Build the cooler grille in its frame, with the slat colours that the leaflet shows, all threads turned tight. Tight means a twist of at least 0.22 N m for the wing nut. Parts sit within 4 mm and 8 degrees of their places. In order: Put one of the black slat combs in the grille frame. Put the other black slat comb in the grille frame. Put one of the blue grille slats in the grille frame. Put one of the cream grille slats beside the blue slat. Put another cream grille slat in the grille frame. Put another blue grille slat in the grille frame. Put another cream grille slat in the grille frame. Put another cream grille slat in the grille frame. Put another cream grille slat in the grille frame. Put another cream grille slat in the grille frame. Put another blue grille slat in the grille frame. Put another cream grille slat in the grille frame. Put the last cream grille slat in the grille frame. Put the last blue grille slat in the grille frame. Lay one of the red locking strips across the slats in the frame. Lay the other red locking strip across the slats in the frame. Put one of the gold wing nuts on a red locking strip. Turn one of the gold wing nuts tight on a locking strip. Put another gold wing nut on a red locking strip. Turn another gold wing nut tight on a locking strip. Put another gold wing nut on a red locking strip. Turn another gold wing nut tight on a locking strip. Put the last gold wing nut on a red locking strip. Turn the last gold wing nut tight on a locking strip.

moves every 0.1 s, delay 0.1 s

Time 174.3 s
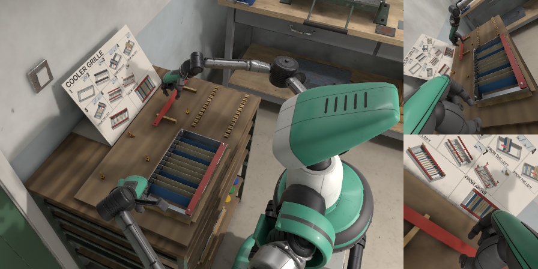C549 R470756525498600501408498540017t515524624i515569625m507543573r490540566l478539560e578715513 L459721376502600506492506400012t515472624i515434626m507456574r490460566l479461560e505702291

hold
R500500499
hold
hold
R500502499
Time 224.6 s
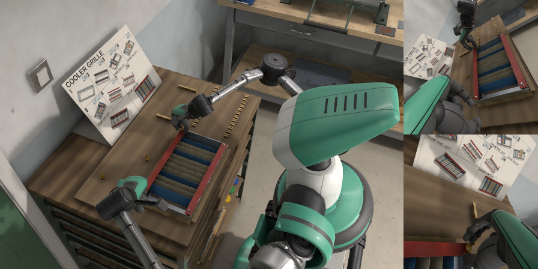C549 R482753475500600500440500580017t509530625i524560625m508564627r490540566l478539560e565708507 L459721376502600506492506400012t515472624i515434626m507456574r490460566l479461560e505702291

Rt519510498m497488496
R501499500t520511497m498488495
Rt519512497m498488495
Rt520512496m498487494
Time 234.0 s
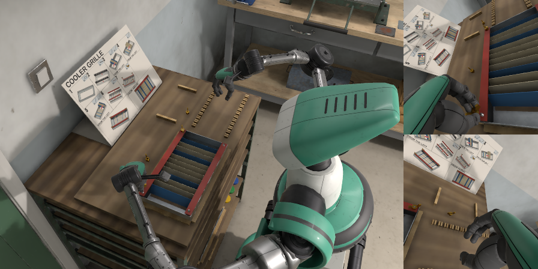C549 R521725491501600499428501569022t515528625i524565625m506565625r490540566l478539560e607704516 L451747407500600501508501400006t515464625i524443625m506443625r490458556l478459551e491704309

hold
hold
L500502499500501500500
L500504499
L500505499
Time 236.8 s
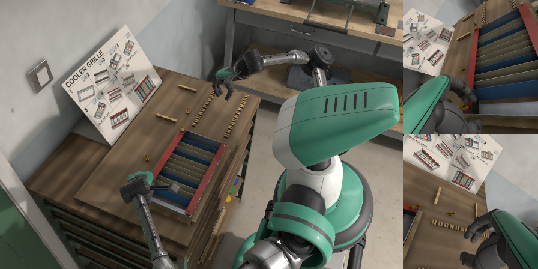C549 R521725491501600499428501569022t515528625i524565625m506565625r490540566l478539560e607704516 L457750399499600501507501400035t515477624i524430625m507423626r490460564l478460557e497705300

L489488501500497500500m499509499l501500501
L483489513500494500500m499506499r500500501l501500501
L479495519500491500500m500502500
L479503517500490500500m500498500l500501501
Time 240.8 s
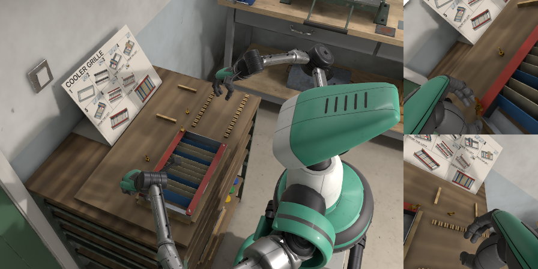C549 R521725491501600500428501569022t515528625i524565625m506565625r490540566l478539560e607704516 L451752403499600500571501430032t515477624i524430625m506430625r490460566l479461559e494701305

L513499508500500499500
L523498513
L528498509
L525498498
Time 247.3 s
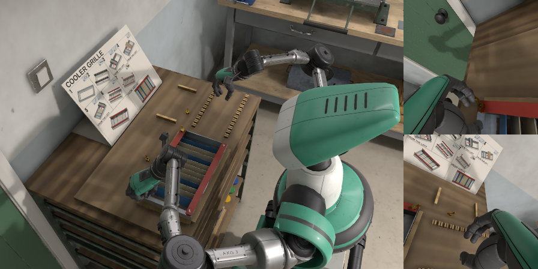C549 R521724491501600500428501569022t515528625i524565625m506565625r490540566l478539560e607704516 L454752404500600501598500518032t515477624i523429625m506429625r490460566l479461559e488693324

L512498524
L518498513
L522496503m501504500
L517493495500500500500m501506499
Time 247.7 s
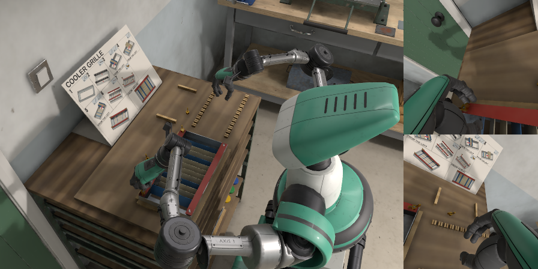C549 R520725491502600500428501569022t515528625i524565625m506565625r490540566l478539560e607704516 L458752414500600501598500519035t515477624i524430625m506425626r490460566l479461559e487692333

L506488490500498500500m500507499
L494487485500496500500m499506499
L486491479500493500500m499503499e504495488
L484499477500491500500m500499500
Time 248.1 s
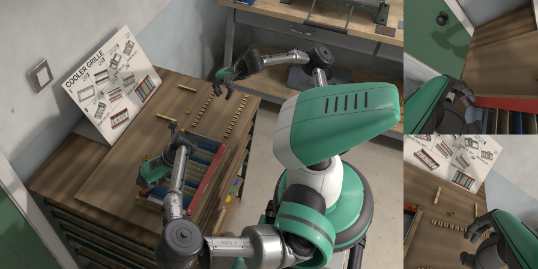C549 R521725491501600499428501569022t515528625i524565625m506565625r490540566l478539560e607704516 L460748409500600501597500523031t515477624i524430625m506432625r490460566l479461559e488691328

L488507479500490500500
L493512488499490500500
L495513502499489500500m500499500
L495510517500492500500
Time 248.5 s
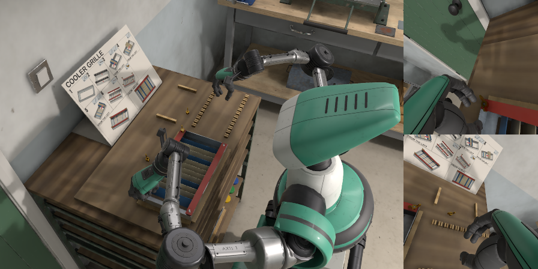C549 R521725491501600500428501569022t515528625i524565625m506565625r490540566l478539560e607704516 L455750402500600501594500535032t515477624i524430625m507430625r490460566l479461559e488692326

L494503527500496500500
L498499530
L506498526
L515498516
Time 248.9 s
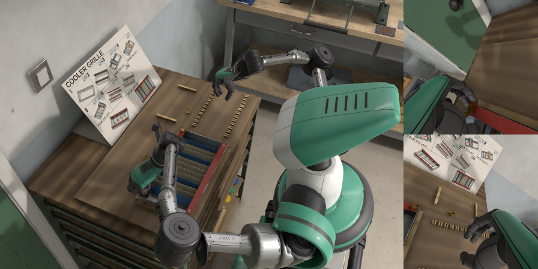C549 R521725491501600500428501569022t515528625i524565625m506565625r490540566l478539560e607704516 L453752411500600500591500542033t515477624i524429625m507429625r490460566l479461559e486693337

L520497507e501494506
L517493499500500500500m500505499
L508488492500498500500m499506499
L498487484500495500500m499506499
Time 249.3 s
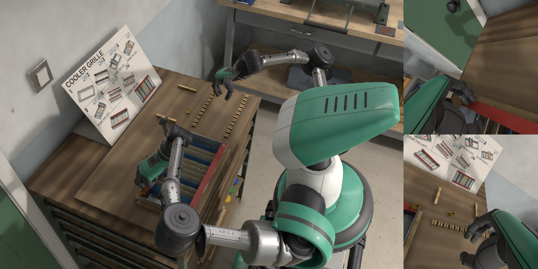C549 R521725491501600500428501569022t515528625i524565625m506565625r490540566l478539560e607704516 L459751415500600500591500541034t515477624i524430625m507427626r490460566l479461559e486692341

L491492475500492500500
L490499473500491500500m500499500
L493507476500490500500
L495511487500490500500
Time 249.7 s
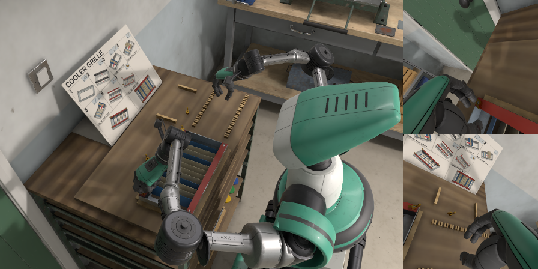C549 R521725491501600499428501569022t515528625i524565625m506565625r490540566l478539560e607704516 L457748407500600501587500550031t515477624i524430625m506432625r490460566l479461559e487691334

L495513501500490500500m500499500
L494510511499492500500t500496500i500506500m500505500
L494503513t500490500i500510500m500505500
L494499512500499500500i500505500m500505500e500497514
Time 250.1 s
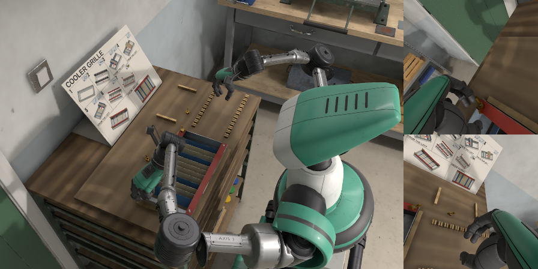C549 R521725491501600500428501569022t515528625i524565625m506565625r490540566l478539560e607704516 L455752405500600500579500561030t515476624i524431625m506431625r490460566l479461559e486694337

L494499510t500497500i500502499m500505500
L495499504t500498500m500505500
L498499495t500498499i500506499m500501499
L501499491t500495499i500507499m500501499r500500498l500499499
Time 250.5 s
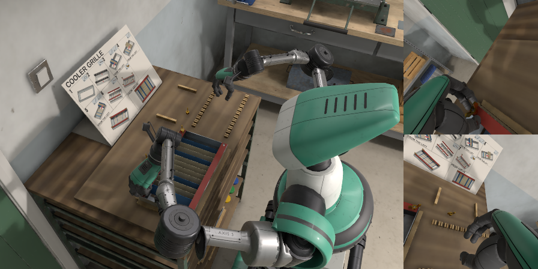C549 R521724491501600500428501569022t515528625i524565625m506565625r490540566l478539560e607704516 L452752408500600500578500562018t515469624i524434625m506438625r490460566l479461559e486693341

L501499493t500495499i499506499m500501499l500499498
Lt500495499r500499498
Lt500503501i500499501m500500501r500500501l501500501
L501500500t500494498i500502499m500503499r500500501
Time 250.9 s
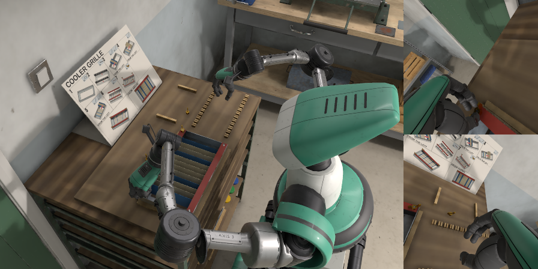C549 R521725491501600500428501569022t515528625i524565625m506565625r490540566l478539560e607704516 L452752406500600501578500562009t516464623i523441625m506439624r490460564l479460558e486693338

Lt502480492i499509497m500510496r500500499l500500499
Lt503472488i498514495m499513494r500500497l500500497
Lt501484493i499508497m500506497l501500497
L499500499500501500500t500495498i500502499m500498501r500500497l501499498
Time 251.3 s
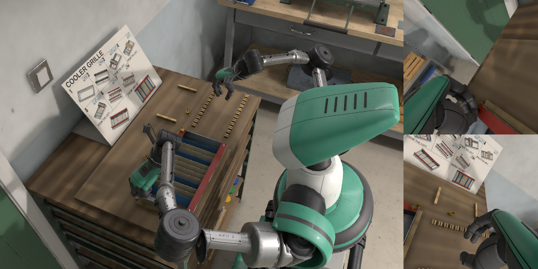C549 R521725491501600499428501569022t515528625i524565625m506565625r490540566l478539560e607704516 L453752406500600501579500562000t517456621i523445623m506447621r490460563l479460556e486693338

L499500499500510500500t499501500i500499500m500496502r500500497l501499498
L499500500500520500500t499503501i500498501m500495502l500500498
L498500500500533500500i500499501m500497502r500500497l500500498e504499470
L498500500500543500500t498504502i501499501r500499498
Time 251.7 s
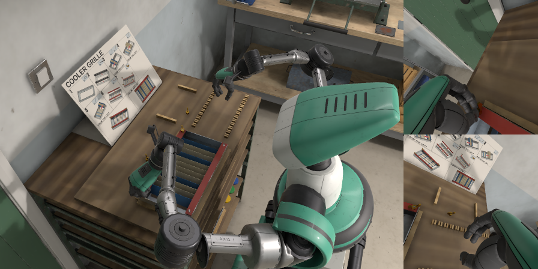C549 R521725491501600499428501569022t515528625i524565625m506565625r490540566l478539560e607704516 L452752406500600500592500540001t517459622i523443624m506443623r490460559l479460554e487693331

L499501500501549500500m500499501r500498500
L499501499501549499500t498503501r500499502l500500501e511509455
L499501500501549499500m500499501l500500502
L499501500500549500500t497503501i500501500r500501503l500501503
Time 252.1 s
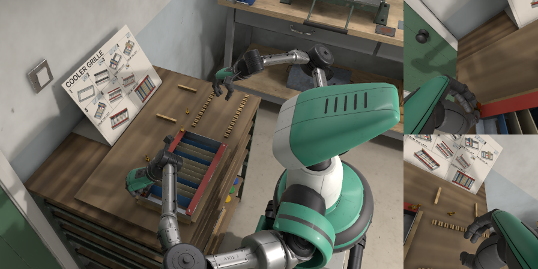C549 R521724491501600499428501569022t515528625i524565625m506565625r490540566l478539560e607704516 L451752406500600500598500481005t518461623i524441625m506442624r490459560l479460554e489695318

L500501501501544500500
L500501501501538500500i500501500m500499500r500500502l500501502e507507482
L501502501501535500500
L501501501500535500500t496502500r500500502l501500501
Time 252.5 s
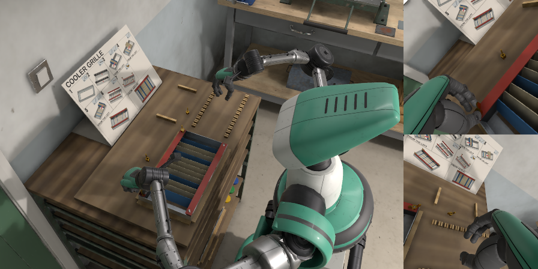C549 R521725491501600499428501569022t515528625i524565625m506565625r490540566l478539560e607704516 L451752406499600500571501429007t520463624i523440626m506441625r490459563l478461557e493699307

L501502501500535499500l501500501
L501502501500535499500
L501502501501535499500l500500501
L502502501500535499500
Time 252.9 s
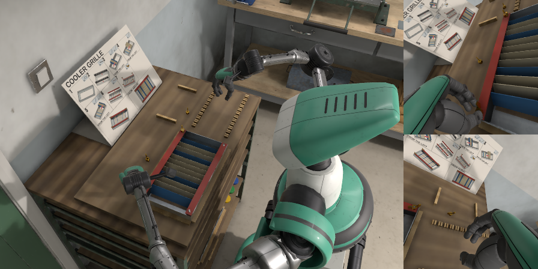C549 R521725491501600499428501569022t515528625i524565625m506565625r490540566l478539560e607704516 L450751406499600500529501404009t522464624i523439626m506440625r491459564l479461558e493703307

L503502501500535499500t492502500i501501499
L503502501500534498500e490506520
L503502501500527498500
L503501500500519499500t491498499i501503499m500502499
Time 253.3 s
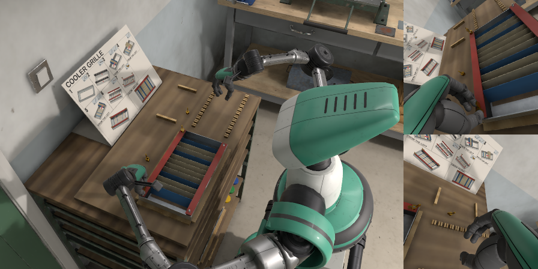C549 R521725491501600500428501569022t515528625i524565625m506565625r490540566l478539560e607704516 L450752407499600501484501401010t525464623i522439625m506440625r491459564l479461558e490706312

L504501500499514499500t491493499i501505499m500504499r499500498l500499498
L503501499499513499500t491488497i500508498m500506498r499500497
L503501500499513499500t491486495i500509497m500505497l501500498
L501499500500498500500t491489496i500509497m500503498r500500497l501499498
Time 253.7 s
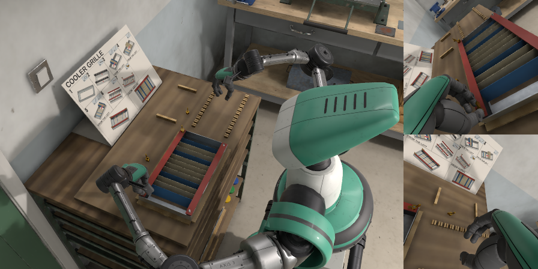C549 R521725491501600500428501569022t515528625i524565625m506565625r490540566l478539560e607704516 L450752407499600501464500407002t527460622i522439625m506446623r490459562l479460556e487707318

Ll501499498
Lr500499497l500500498
Lr500499497l500500498
hold
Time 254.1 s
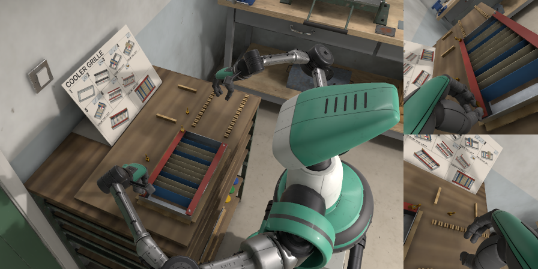C549 R521725491501600500428501569022t515528625i524565625m506565625r490540566l478539560e607704516 L450752407498600501470501405001t526460622i522440625m506447622r490459559l479460554e488707317

L501499499500502500500t490495498i501506498m500498501r500499498l500499498
L503500499500508499500t490498500i501504499m500496502r500499498
L504501499500515499500t489500500i501503499m500496502
L505501499499524499500t489502501m500497502r500500501
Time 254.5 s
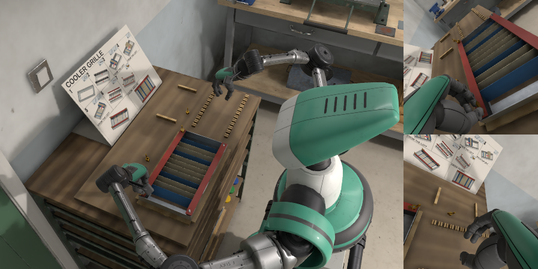C549 R521725491501600499428501569022t515528625i524565625m506565625r490540566l478539560e607704516 L450752407499600501462501408003t527460623i522439625m506444624r490458556l478459552e487708319

L505501499499530499500t488503501i501502500m500498501r500500502l501501502e492501528
L501499499500500500500t488504501r500501503l501501503
Lt488503501m500499500r500501503
Lr500501503l500501502
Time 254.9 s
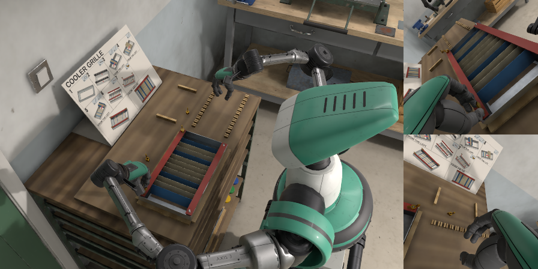C549 R520725491501600499428502569022t515528625i524565625m506565625r490540566l478539560e607704516 L450751408499600501453500412005t526461623i522440625m506442625r490458559l479460554e486708323

hold
hold
L501500499500500500500t492503501l501500501
L502501497500493500500t492504501i501501499m500499500r500500501
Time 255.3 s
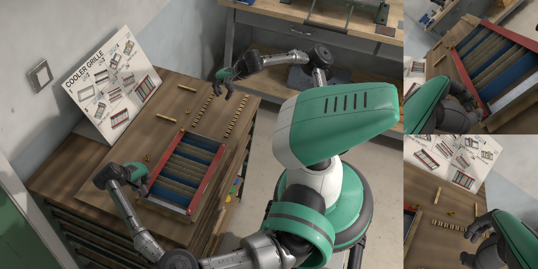C549 R521725491501600499428501569022t515528625i524565625m506565625r490540566l478539560e607704516 L450751408499600501455500411005t526461623i522440626m506441625r490459561l479461556e486708321

L502502495500486499500t491507501i501498499m500496500r500500502l500500502
L502502495500482499500t491510501i502495500m500494501l500500503
L502501497500482499500t491511502m500495501r500500502l500500502
L502498497500488500500t491513503i502496501r500500502l500500502
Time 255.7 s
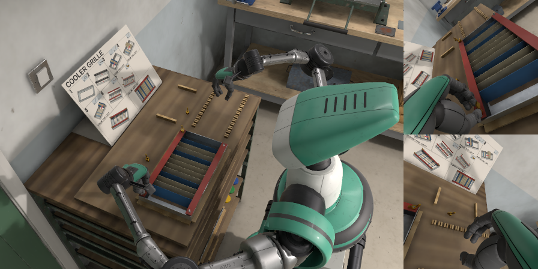C549 R521725491501600499428501569022t515528625i524565625m506565625r490540566l478539560e607704516 L451752407500600501476501403013t521464623i523436625m506436625r490459564l479461558e489708315

L500494497t491512502i501498500r500500502
L500487499500501500500
L499479501499505500500t500500499r500501501
L500474501500509500500t502498500i500502500
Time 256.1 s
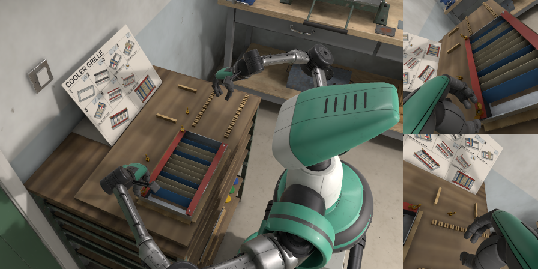C549 R521725491501600500428501569022t515528625i524565625m506565625r490540566l478539560e607704516 L451747406499600501477501403025t513474624i524433625m506435625r490459566l478461559e489706314

L500473502500512500500t502497500
L499474502500514500500i499501500e495490517
L499476502500514499500t501499500e495489519
L499481502500511500500
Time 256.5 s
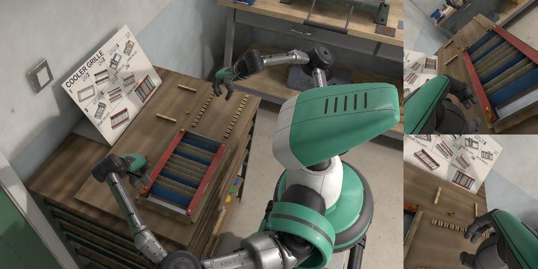C549 R521725491501600500428501569022t515528625i524565625m506565625r490540566l478539560e607704516 L451738407499600501462501407022t514472624i524434626m506435625r490460566l478461559e487704319

L500487501500507500500
L500495500499504500500
L500498500
L500500500500500500500
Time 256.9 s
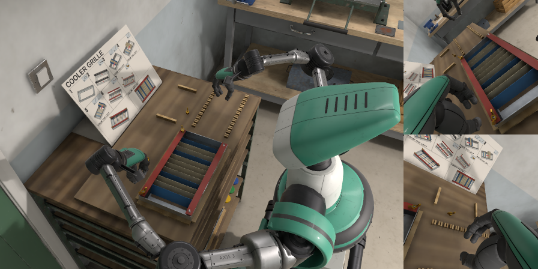C549 R521725491501600500428501569022t515528625i524565625m506565625r490540566l478539560e607704516 L451733407500600501453500412022t515472625i523435625m506435625r490460566l478461559e486702323

hold
hold
B496496500
B490488500
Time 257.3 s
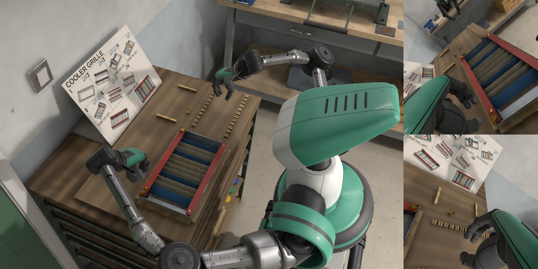C549 R521725491501600500428501569022t515528625i524565625m506565625r490540566l478539560e607704516 L451733407500600501454501411022t515472625i523435625m506435625r490460566l478461559e486702323

B482479501
B475471501
B470466501
B468463501
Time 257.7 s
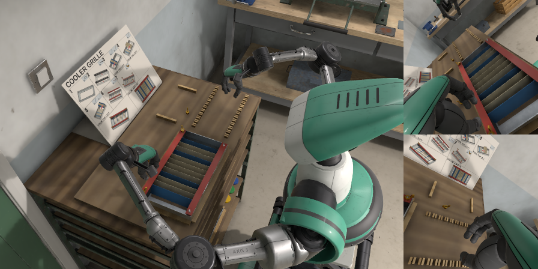C549 R534725497502600500428501569022t515528625i524565625m506565625r490540566l478539560e620704522 L464733413500600501454501411022t515472625i523435625m506435625r490460566l478461559e500702329

B468463501
B470466501
B474470501
B479477501
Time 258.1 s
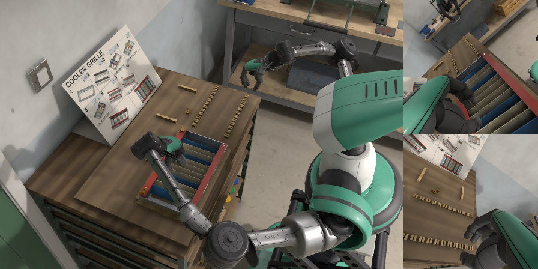C549 R551725505501600499428501569022t515528625i524565625m506565625r490540566l478539560e637704530 L481733421499600501454500411022t515472625i523435625m506435625r490460566l478461559e517702337

B486484501
hold
hold
hold
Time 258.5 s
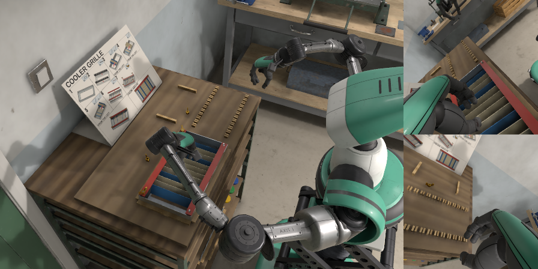C549 R556724507501600499428501569022t515528625i524565625m506565625r490540566l478539560e641704533 L486733423499600501454500411022t515472625i523435625m506435625r490460566l478461559e522702339

hold
hold
hold
L499501502500495500500
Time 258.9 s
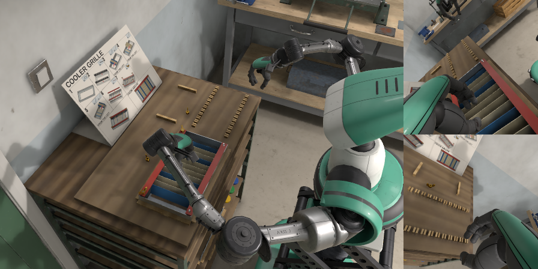C549 R555724507501600500428501569022t515528625i524565625m506565625r490540566l478539560e641704533 L486733423500600501454501411022t515472625i523435625m506435625r490460566l478461559e522702339

L494504504500489500500
L489507506500480500500
L486508510500472500500
L485509512500467500500
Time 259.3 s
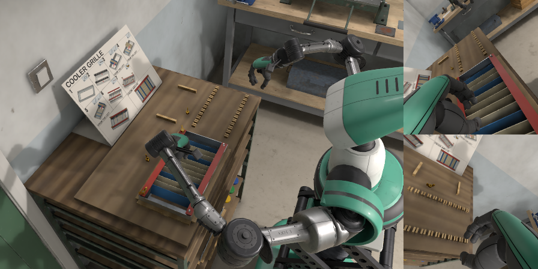C549 R555725507501600500428501569022t515528625i524565625m506565625r490540566l478539560e641704533 L483735425500600501473500404022t515472625i523435625m506435625r490460566l478461559e522702338

L484510513500464501500e504493492
L483511514500464501500e504490495
L483510514501464501500e502488501
L483510514501464500500
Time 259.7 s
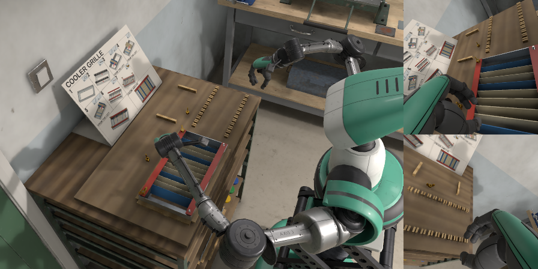C549 R555725507501600500428501569022t515528625i524565625m506565625r490540566l478539560e641704533 L475740431500600500529501404022t515472625i523435625m506435625r490460566l478461559e524699336

L483510514500463501500
L483511513500463501500
L483511514500464501500
L483511514500464501500e498488529
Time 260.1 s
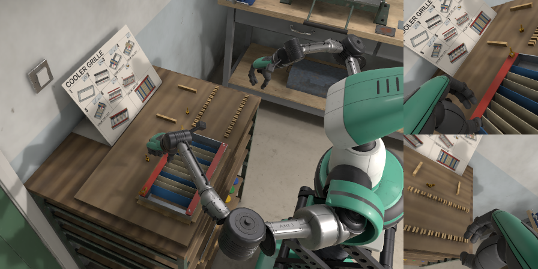C549 R555725507501600500428501569022t515528625i524565625m506565625r490540566l478539560e641704533 L469744436500600501568501426022t515472625i523435625m506435625r490460566l478461559e523696340

L483511514500463501500e498487536
L482510513500463501500
L482510514500463501500
L483511514499463500500
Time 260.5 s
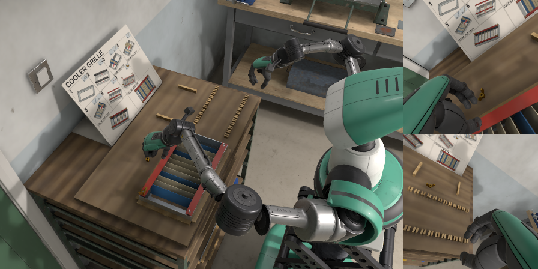C549 R555724507501600500428501569022t515528625i524565625m506565625r490540566l478539560e641704533 L461749441500600501595501469022t515472625i523435625m506435625r490460566l478461559e522692354

L483512513499464500500
L484513513499465501500
L485513512500467501500e510517557
L489510509500475501500e511515548
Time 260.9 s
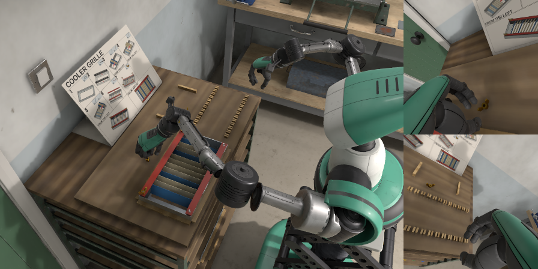C549 R555725507501600500428501569022t515528625i524565625m506565625r490540566l478539560e641704533 L454754447500600501598500519022t515472625i523435625m506435625r490460566l478461559e522695374

L494506506500484500500
L498503502
L500501501500498500500
hold
